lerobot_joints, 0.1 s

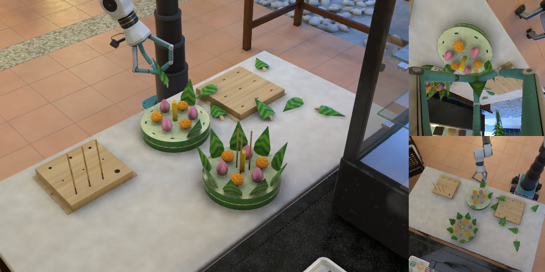R joints 98 87 -111 115 88 -50 -80, 533 -434 172, 37 27 -89, -32 94 15, 11, tips 0 -11 166, 10 5 166, -12 6 167. Torso joints 457. Base. Camera 1703 -1269 1056, -59 51 -62, 66 75 -1
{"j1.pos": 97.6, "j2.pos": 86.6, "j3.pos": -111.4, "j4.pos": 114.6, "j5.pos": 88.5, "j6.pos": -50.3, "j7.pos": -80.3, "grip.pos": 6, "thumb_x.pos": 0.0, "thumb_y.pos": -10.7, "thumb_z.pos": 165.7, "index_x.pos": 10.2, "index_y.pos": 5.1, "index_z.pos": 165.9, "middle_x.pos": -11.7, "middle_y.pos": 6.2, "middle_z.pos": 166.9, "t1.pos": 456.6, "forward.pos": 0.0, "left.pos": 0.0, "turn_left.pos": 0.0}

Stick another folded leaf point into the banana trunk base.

{"j1.pos": 95.4, "j2.pos": 80.5, "j3.pos": -109.9, "j4.pos": 96.0, "j5.pos": 105.1, "j6.pos": -57.3, "j7.pos": -106.4, "grip.pos": 0, "thumb_x.pos": 0.0, "thumb_y.pos": -9.1, "thumb_z.pos": 165.0, "index_x.pos": 5.4, "index_y.pos": 4.4, "index_z.pos": 163.9, "middle_x.pos": -5.7, "middle_y.pos": 3.4, "middle_z.pos": 163.1, "t1.pos": 456.6, "forward.pos": 0.1, "left.pos": -0.1, "turn_left.pos": 0.0}
